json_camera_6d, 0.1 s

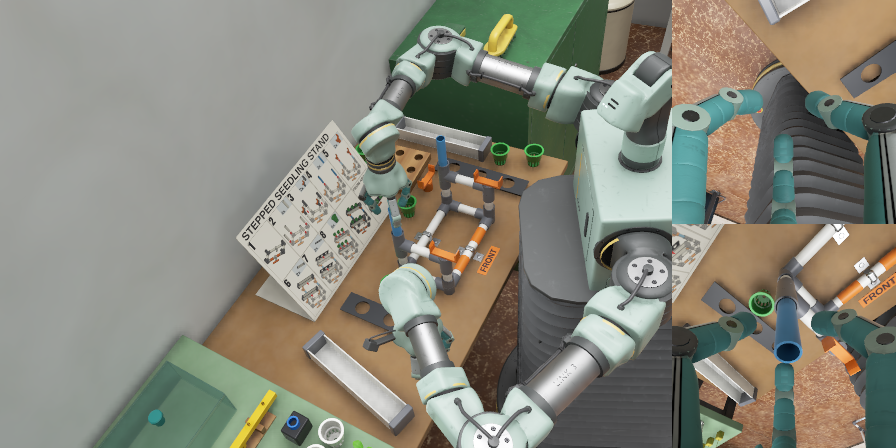R 125 -29 1431, 20 63 75, 94 11 -34, 50, tips 0 -33 146, 29 16 147, -29 17 146. L 172 260 1240, 22 62 75, -70 -43 57, 40, tips 0 28 146, 24 -14 147, -24 -14 147. Base. Camera 1329, -20 -63 -75
{"right": {"position": [0.125, -0.029, 1.431], "rotation": [0.291, -0.771, 0.566, 0.936, 0.106, -0.337], "gripper": 0.050, "thumb": [0.000, -0.033, 0.146], "index": [0.029, 0.016, 0.147], "middle": [-0.029, 0.017, 0.146]}, "left": {"position": [0.172, 0.260, 1.240], "rotation": [-0.675, 0.652, -0.344, -0.703, -0.429, 0.567], "gripper": 0.040, "thumb": [0.000, 0.028, 0.146], "index": [0.024, -0.014, 0.147], "middle": [-0.024, -0.014, 0.147]}, "base": [0.000, 0.000, 0.000]}

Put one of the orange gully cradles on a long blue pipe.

{"right": {"position": [0.125, -0.031, 1.429], "rotation": [0.291, -0.771, 0.566, 0.935, 0.106, -0.337], "gripper": 0.051, "thumb": [0.000, -0.033, 0.146], "index": [0.029, 0.016, 0.147], "middle": [-0.029, 0.017, 0.146]}, "left": {"position": [0.172, 0.260, 1.240], "rotation": [-0.676, 0.651, -0.345, -0.703, -0.429, 0.567], "gripper": 0.040, "thumb": [0.000, 0.027, 0.146], "index": [0.024, -0.014, 0.147], "middle": [-0.024, -0.015, 0.147]}, "base": [0.000, 0.000, 0.000]}
